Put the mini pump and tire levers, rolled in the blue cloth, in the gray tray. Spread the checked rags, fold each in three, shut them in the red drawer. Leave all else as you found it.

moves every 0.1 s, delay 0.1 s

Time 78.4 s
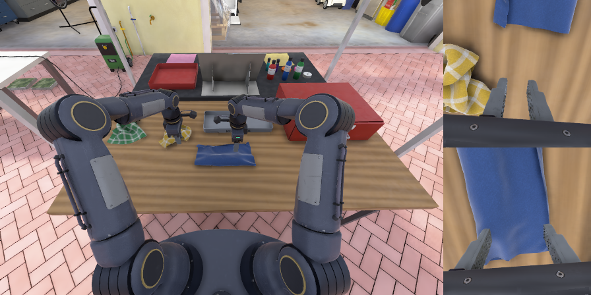C552 R518655373500600500501500600068e558562316 L450650375501600501500501400029e428558309 E500552

R477502477 L472491479
R477505479 L475493480
R482505483 L481495484
R488504488 L488496489
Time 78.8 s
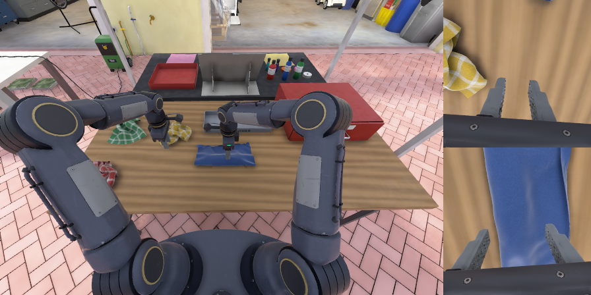C552 R508657364500600500501500600073e554559313 L439647367501600500500500400030e422552300 E500552

R494502494 L494498494
R498501497500500500503
hold
hold
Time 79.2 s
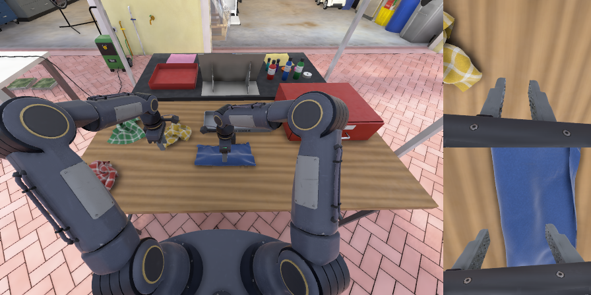C552 R506658362500600500501500600073e552558313 L436647365501600500500500400030e420551297 E500552

hold
hold
hold
R501508500
R501517500
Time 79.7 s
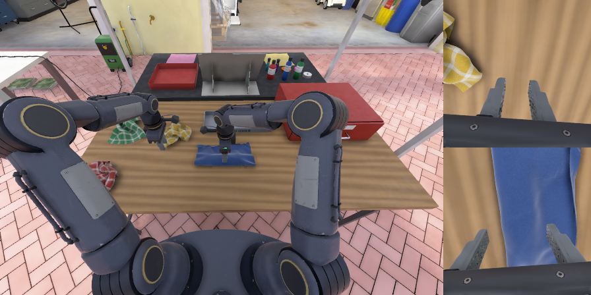C552 R506658362500600500501500600076e552558313 L436647365500600500500500400030e420551297 E500552

R502522500499499500500
R502520500
R501513500
hold
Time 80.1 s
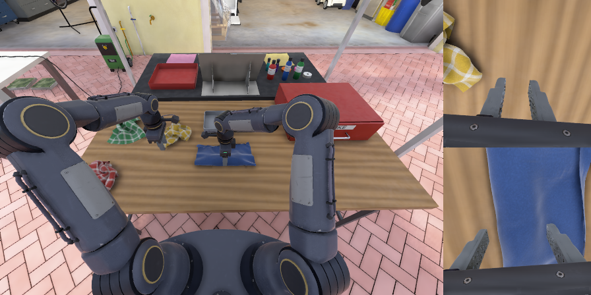C552 R506667362500600499500501600076e551562316 L436647365500600500500500400030e420551297 E500552

hold
hold
R500500499
R500503499
R501505499
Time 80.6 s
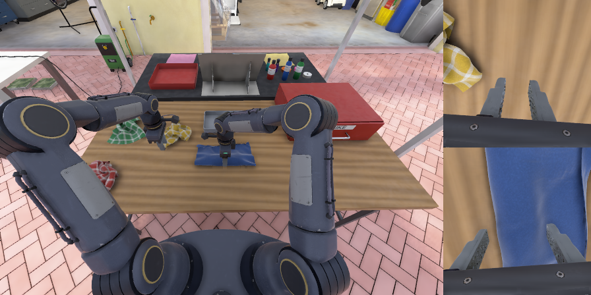C552 R506667362500600500500500600076e551563317 L436647365500600500500500400030e420551297 E500552

R501505499
R501505499
R500505499501501500500
R500505499
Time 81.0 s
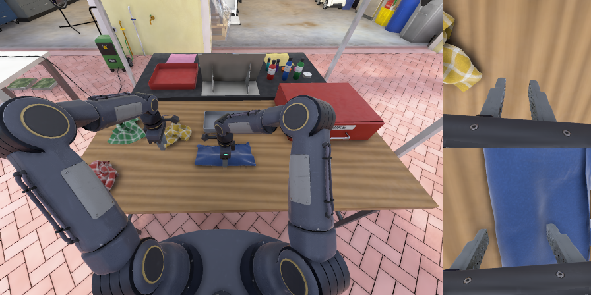C552 R506670362500600500500500600076e550564318 L436647365500600500500500400030e420551297 E500552

R500505499
R501505499
R501505499
R501504499
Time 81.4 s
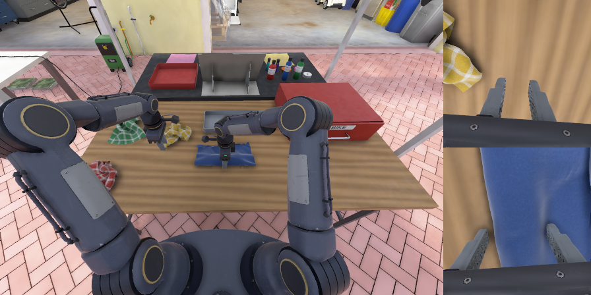C552 R506672362500600500501500600076e550565318 L436647365500600500500500400030e420551297 E500552

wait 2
R500499499
hold
R500499499500500501495
hold
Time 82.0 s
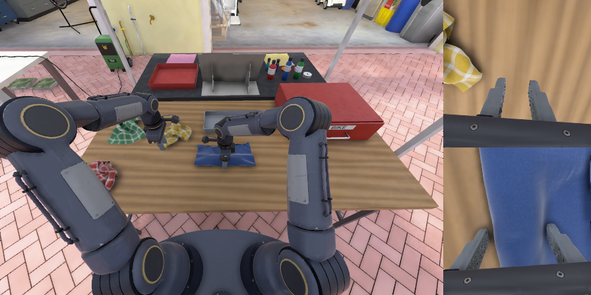C552 R506673362500600500501500600076e549565319 L436647365500600500500500400030e420551297 E500552

R501499499500500500495
hold
R500499499500500500494
hold
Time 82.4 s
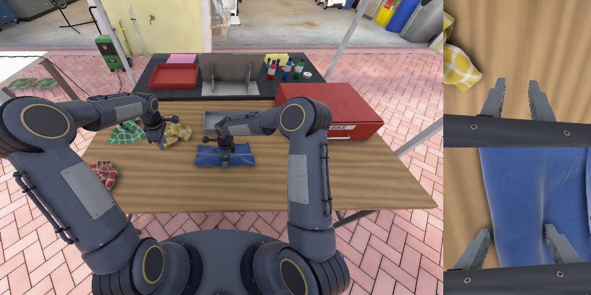C552 R506673362500600500501500600071e550565319 L436647365500600500500500400030e420551297 E500552

hold
hold
hold
hold
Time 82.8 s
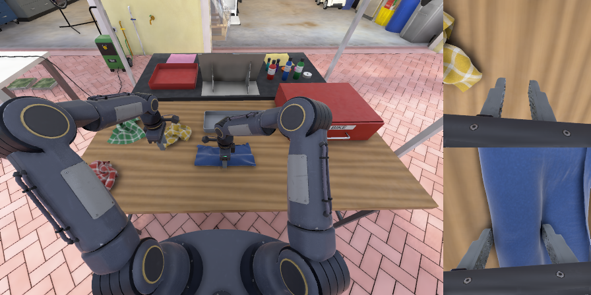C552 R506673362500600500501500600065e550565319 L436647365500600500500500400030e420551297 E500552

R501500499500500500495
hold
R501500500500500500495
hold
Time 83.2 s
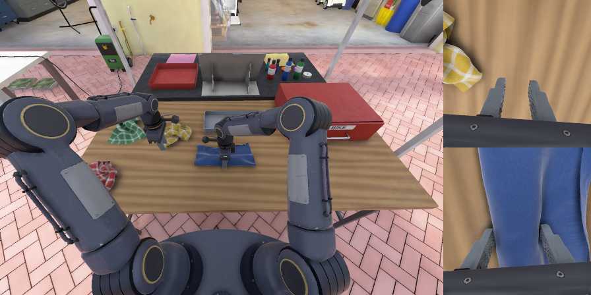C552 R506673362500600500501500600055e550565319 L436647365500600500500500400030e420551297 E500552

hold
hold
R500499499501500500495
hold
R501499499500500500497
